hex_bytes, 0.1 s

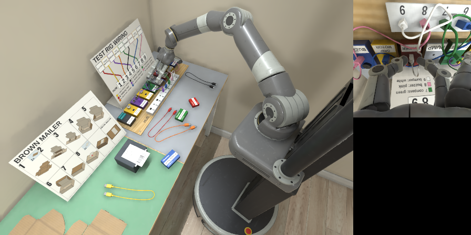R -93 916 1027, -28 96 4, -46 -10 -88, 21, tips 0 -22 176, 30 124 157, 0 22 178, -30 124 157. Base. Camera 1777, 0 82 58, 100 0 0

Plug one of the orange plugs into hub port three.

7E681873882084F80DD9C8008008008008008008007EF800800800800800800800
